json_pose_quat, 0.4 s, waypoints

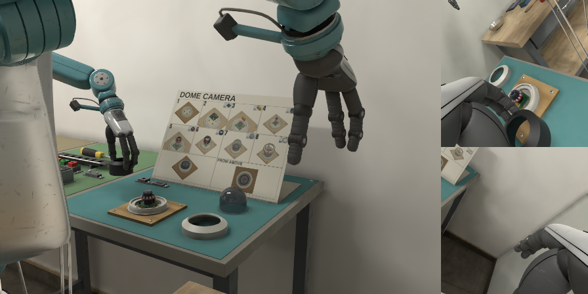R 313 -473 274, 0 0 -100, 100 0 0, 96, tips 15 -12 123, 21 106 124, 4 106 125. L 417 191 102, 0 0 -100, 2 100 0, 56, tips 15 -10 124, 21 -82 126, 4 -81 125. Base. Camera -135 -744 392, 68 69 -23, 71 -70 1
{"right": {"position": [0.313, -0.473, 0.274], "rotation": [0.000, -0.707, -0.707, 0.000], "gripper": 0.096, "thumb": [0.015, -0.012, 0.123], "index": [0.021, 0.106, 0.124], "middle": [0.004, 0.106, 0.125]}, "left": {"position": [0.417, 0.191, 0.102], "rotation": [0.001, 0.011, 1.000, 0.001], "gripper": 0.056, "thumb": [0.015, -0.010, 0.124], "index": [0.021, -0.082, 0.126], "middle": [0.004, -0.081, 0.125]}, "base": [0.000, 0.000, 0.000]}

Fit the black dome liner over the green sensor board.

{"left": {"position": [0.414, 0.098, 0.111], "rotation": [0.000, 0.011, 1.000, 0.000], "gripper": 0.042, "thumb": [0.015, -0.020, 0.124], "index": [0.021, -0.076, 0.125], "middle": [0.004, -0.076, 0.124]}}
